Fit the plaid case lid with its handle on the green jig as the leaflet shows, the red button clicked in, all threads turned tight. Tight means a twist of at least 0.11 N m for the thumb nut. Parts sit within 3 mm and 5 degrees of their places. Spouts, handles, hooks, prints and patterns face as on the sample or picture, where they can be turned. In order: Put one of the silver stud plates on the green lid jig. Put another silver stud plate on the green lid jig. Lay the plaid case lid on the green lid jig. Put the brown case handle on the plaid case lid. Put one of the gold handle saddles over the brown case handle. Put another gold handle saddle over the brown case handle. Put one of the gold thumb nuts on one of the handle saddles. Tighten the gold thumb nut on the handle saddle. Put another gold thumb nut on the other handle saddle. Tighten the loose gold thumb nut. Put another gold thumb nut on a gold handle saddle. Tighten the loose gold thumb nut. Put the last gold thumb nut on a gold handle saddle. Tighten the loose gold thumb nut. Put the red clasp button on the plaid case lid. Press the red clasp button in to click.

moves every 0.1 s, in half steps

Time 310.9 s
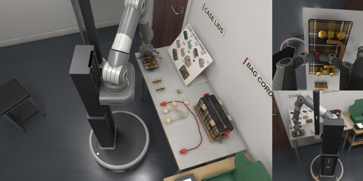C557 R518823543500600501596500527009t500483655i530624657m500515656r470625657e498666503

R502530502t500502501i500493505m500494501r500493506
R500518502t500500503i500496504m500498503r500495504
R500504500t500496504i500502498m500504505r500501499
R500492500t500493504i500506495m500509505r500505495
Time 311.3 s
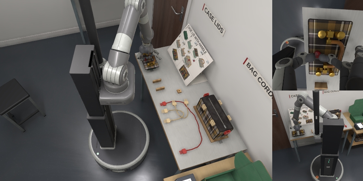C557 R519823543500600500596500527009t500481655i530620661m500514656r470620661e498666503

R500484500t500492503m500511504r500505496
R500484500m500508502
Rt500498501m500503501
hold
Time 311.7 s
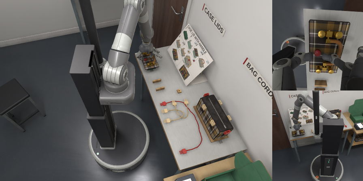C557 R519820543500600500596500527027t500474658i530625657m500524660r470625657e497664502

hold
R500510500m500499500
R502518500
R502514500
